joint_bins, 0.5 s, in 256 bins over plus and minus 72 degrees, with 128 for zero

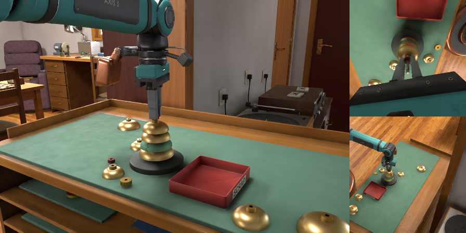R joints -3 7 88 0 85 -100, 734 34 144, -1 0 -100, -97 -22 1, 17. Camera 137 -337 341, 85 45 -28, 47 -89 -1

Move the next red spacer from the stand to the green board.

127 132 113 128 139 129 0
